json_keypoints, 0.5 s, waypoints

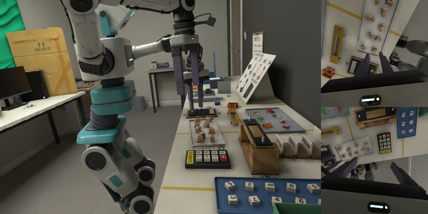R 386 -331 240, 0 -1 -100, -48 -88 1, 128. L 439 -91 93, -1 1 -100, -94 -33 1, 36. Base. Camera 310 -1002 378, -4 96 -29, 99 1 -12
{"right": {"points": [385.6, -330.3, 360.3, 421.1, -266.1, 239.9, 350.1, -396.0, 240.7]}, "left": {"points": [440.7, -91.6, 212.7, 412.7, -100.3, 93.0, 465.8, -81.7, 92.5]}, "base": [0.0, 0.0, 0.000]}

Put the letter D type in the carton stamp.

{"right": {"points": [385.7, -330.0, 360.6, 421.1, -265.8, 240.2, 350.2, -395.6, 241.0]}, "left": {"points": [440.2, -95.9, 152.6, 413.3, -104.5, 32.7, 466.9, -87.3, 32.6]}}
